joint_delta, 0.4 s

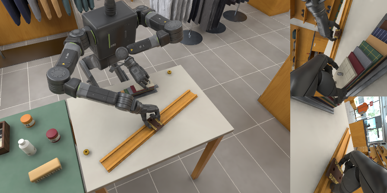R joints 104 44 -106 86 119 -34 -80, 628 -151 22, 53 4 -85, -8 100 0, 32, tips 15 14 124, 16 79 125, 6 43 68, -10 40 61, -21 40 55. L joints 109 -3 -101 113 58 -109 88, 412 -38 52, 16 47 -87, -97 26 -4, 36, tips 13 -11 124, 15 -79 125, 7 -45 63, -10 -43 56, -22 -42 51. Torso joints 177. Base. Camera 1026 -527 872, -50 40 -76, 63 78 0

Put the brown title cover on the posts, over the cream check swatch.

R560505496512517463525485t501523496i502478495m500500496r500501496l500501498 L544526538523543499480511t502507500i500490500m500501506r500501504l500501503 B500500500
